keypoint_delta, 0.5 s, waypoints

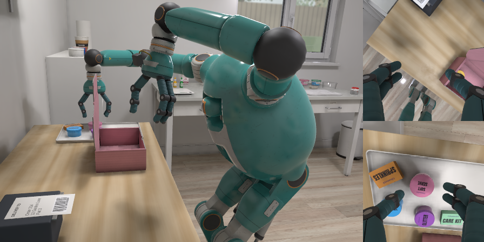R -358 327 1255, 0 100 0, 93 0 38, 71, tips 0 -45 146, 12 44 146, -12 44 147. L -80 181 729, -21 96 -16, -74 -5 67, 81, tips 0 50 146, 12 -49 147, -12 -49 147. Base. Camera 402, 1 27 96, 100 -4 0

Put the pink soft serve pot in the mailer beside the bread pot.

R496545502496500496504500499t500501500i500500500m500500500 L500500500503500497497500503t500501500i500499500m500499500 B500500500
